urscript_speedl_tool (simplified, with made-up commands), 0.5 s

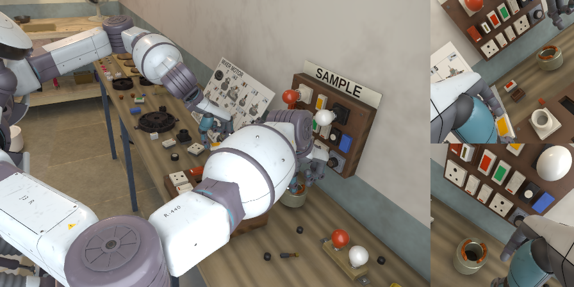R 262 556 669, -1 100 1, 87 0 49, 20, tips 22 30 154, 23 86 154, 9 54 93. L 24 562 879, 0 100 0, -93 0 -36, 24, tips 22 -27 153, 22 -89 154, 9 -55 79. Camera 686, 2 54 84, 100 -4 0

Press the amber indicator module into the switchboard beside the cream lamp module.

right: speedl(in_tool([0.000, 0.000, 0.000, 0.00, 0.00, 0.00]), a=5)
right: rq_move(213)
right: set_thumb([0.000, 0.000, 0.000])
right: set_index([0.000, 0.000, 0.000])
right: set_middle([0.000, 0.000, 0.000])
left: speedl(in_tool([0.235, -0.003, 0.043, 0.00, -0.01, -0.16]), a=5)
left: rq_move(235)
left: set_thumb([0.000, 0.000, 0.000])
left: set_index([0.000, 0.000, 0.000])
left: set_middle([0.000, 0.000, 0.000])
